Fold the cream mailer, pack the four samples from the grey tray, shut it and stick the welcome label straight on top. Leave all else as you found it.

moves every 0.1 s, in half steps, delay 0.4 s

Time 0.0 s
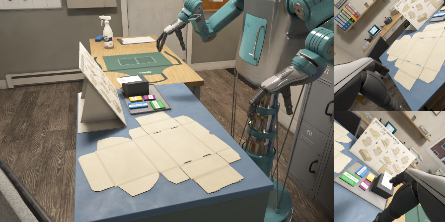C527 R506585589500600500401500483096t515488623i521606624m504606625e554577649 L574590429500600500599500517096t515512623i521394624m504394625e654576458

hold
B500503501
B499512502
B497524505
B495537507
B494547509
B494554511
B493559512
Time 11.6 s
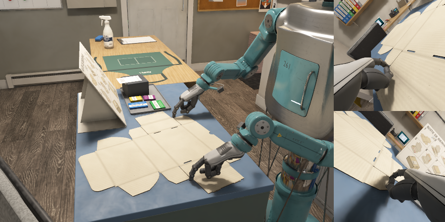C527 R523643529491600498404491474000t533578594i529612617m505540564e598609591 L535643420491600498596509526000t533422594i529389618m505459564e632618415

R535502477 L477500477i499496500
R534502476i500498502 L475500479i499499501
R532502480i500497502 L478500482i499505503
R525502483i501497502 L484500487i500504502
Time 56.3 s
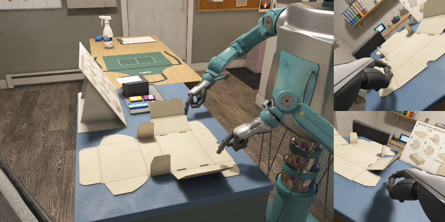C527 R535639527505594465404495474000t533578594i529610621m505540564e596587612 L560634441487599502595512529000t533422594i529390622m505459564e641614401

R507494487536500510500 Le503494490
R507494487534500511500
R506496485531500511500
R504498489522500508500
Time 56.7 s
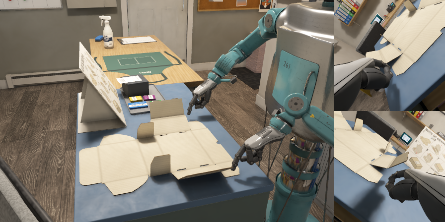C527 R538637526497600493404495472000t533578594i529610621m505540564e592596604 L569636424500599483596505527000t533422594i529390622m505459564e645607390

R502500496510500503500
hold
L500500500
hold
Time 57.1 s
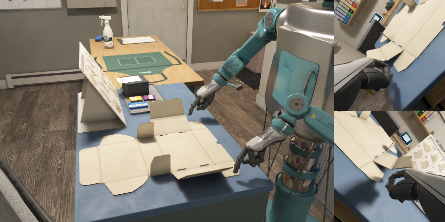C527 R539636524490599512404494471000t533578594i529610621m505540564e589602596 L569636423500598482596505527000t533422594i529390622m505459564e645607390

R503510498500500503500 L502510499498500501500
R508526497499500506500 L503526500497502505500
R510536497 L504536502498502507500
R506532498498500504500 L503536500
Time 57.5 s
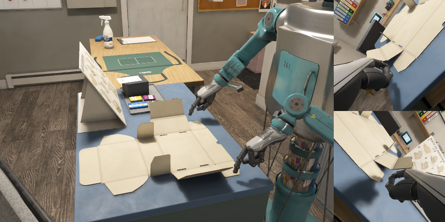C527 R539636524490598515404495471000t533578594i529610621m505540564e588604593 L569636423500598482596505527000t533422594i529390622m505459564e645607390

R502524496 L500524503
R503512490 L497512510i500499499
R505506483 L497508512
R505504478e491510479
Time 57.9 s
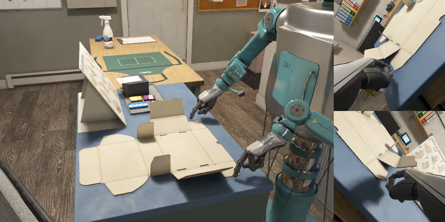C527 R540642523487598514405492471000t533578594i529610621m505540564e592605594 L569642423497598481596508526000t533422594i529390622m505459564e649608390

R505502478499500496500 L498504504i502502501
R503504485495498497500 Li502503501
R504506492485498494500 Li503503501
R503506498474498490500i503499501 Li504504501
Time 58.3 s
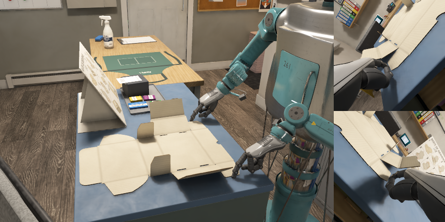C527 R541643521486598514405490472000t533578594i528611621m505540564e592606592 L569643425496598481596509527000t533422594i527388620m505459564e649608392

R502508499466496486500
R502508499462496487500i504498501 Li505504502
R502508499462498487500i507498500
R502508499463498486500i508499500 Li505504502
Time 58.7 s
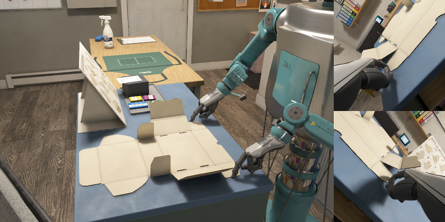C527 R541643519489599504404490474000t533578594i525611621m505540564e593605594 L568643425496598481596510527000t533422594i527389621m505459564e648609392

R503504498463496486500i508498500 Li505504501
R503502498462496487500i507497501 Li506503501
R503500495459496487500i507496501 Li506503501
R503496495459496487500i508496501 Li506504501
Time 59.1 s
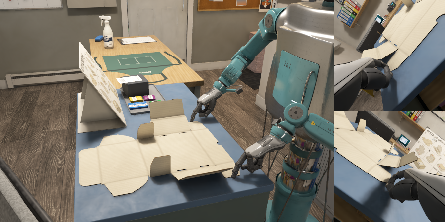C527 R541644519496597478403490476000t533578594i525611621m505540564e597599603 L568643425495598481596510528000t533422594i527389621m505459564e648609392

R504490492466496489500 Li507503500
R504480489473494491500i508495502
R506472482481494495500i508495502 Li507504501
R509466475i508494502
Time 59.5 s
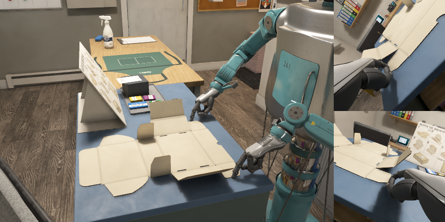C527 R541644519502590456403492478000t533578594i526612621m505540564e599594608 L568643424495598481596510528000t533422594i527389622m505459564e649609392

R512466467500496500500
R514470463508494501500i506492502e479512486 Li508504501
R515480458514494502500i503491503e473522475
R515488455518494501500i503490503e473534463 Li508505501
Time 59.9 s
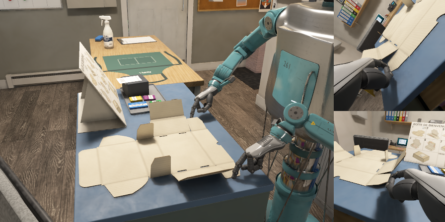C527 R542639517506581441402492480000t533578594i529613620m505540564e600590612 L568643424496598480595510528000t533422594i527390621m505459564e649609392

R517498451522496498500i499490504
R519506447524496499500i496490504 Li508505501
R521514445519496498500i493490505
R515508445510496500500i496495502
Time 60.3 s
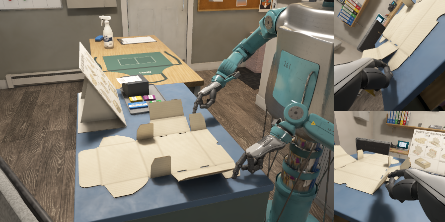C527 R543632511503583445403490479000t533578594i537614619m505540564e598593609 L569643424496598480595510529000t533422594i528390621m505459564e649609392

R514516450506498501500i497498501
R512526457506500501500i497498501
R510532464511500501500i497499500
R507532474518500504500i497499500
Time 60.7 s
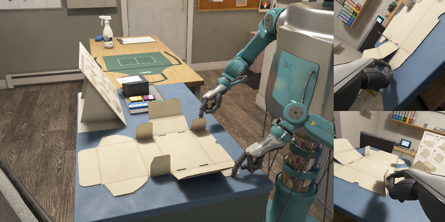C527 R547633500503590456403491477000t533578594i534605623m505540564e595603597 L568642425495598481595510528000t533422594i533390621m505459564e649609392

R504530482521500507500i497501500 Li502505501
R501526489521500507500i497502499
R502520493515500503500i498503499 Li501505502
R502524499510498500500i499504499
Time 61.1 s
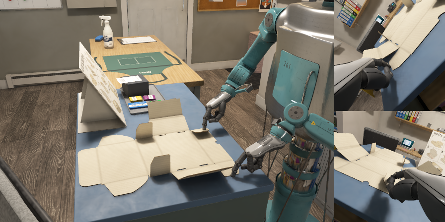C527 R549639492502592462403492476000t533578594i530603624m505540564e595611586 L568642425495598481596510528000t533422594i533390621m505459564e649609392

R500524500i500503499 Li500505502
Ri500501500
R501516502i500498501 Li499505502
Ri500497501 Li499505502
